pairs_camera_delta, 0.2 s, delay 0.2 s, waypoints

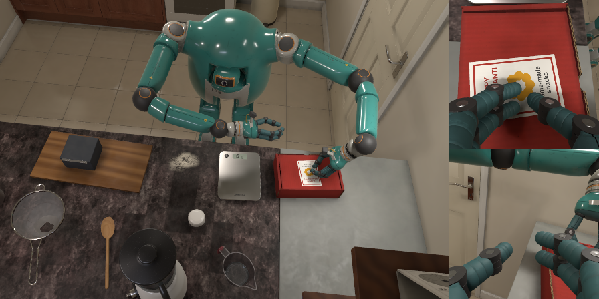R 209 -83 1420, 98 -2 18, 15 69 -71, 24, tips 0 -21 146, 12 20 147, -12 20 147. L 351 73 1409, -53 39 76, 12 -85 52, 6, tips 0 12 145, 12 -11 146, -12 -11 147. Base. Camera 1317, 4 -53 -85

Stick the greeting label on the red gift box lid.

R: position x=+0 y=+0 z=+0 grip=-1 thumb thumb_x=+0 thumb_y=+0 thumb_z=+0 index index_x=+0 index_y=+0 index_z=+0 middle middle_x=+0 middle_y=+0 middle_z=+0 | L: position x=+2 y=+18 z=-14 rotation rx=-0.3 ry=+0.1 rz=-0.6 thumb thumb_x=+0 thumb_y=+1 thumb_z=+0 index index_x=+0 index_y=+0 index_z=+0 middle middle_x=+0 middle_y=-1 middle_z=+0 | base forward=+0 left=-1 turn_left=+0.0
